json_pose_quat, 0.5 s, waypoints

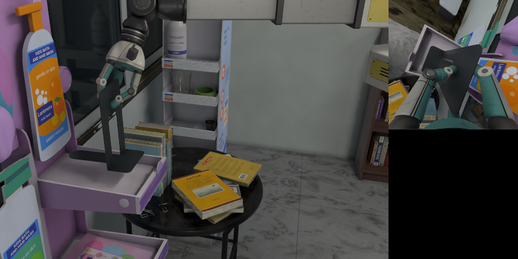R 220 881 531, -31 42 -86, 64 75 14, 10, tips 0 0 143, 15 12 147, -16 11 147. Camera -711 1054 915, 83 -34 -44, -38 -93 1
{"arm": {"position": [0.220, 0.881, 0.531], "rotation": [0.222, -0.317, -0.910, -0.152], "gripper": 0.010, "thumb": [0.000, 0.000, 0.143], "index": [0.015, 0.012, 0.147], "middle": [-0.016, 0.011, 0.147]}}

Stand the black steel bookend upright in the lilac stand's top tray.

{"arm": {"position": [0.189, 0.913, 0.531], "rotation": [0.219, -0.323, -0.907, -0.156], "gripper": 0.009, "thumb": [0.000, 0.016, 0.132], "index": [0.012, -0.003, 0.142], "middle": [-0.010, -0.003, 0.141]}}
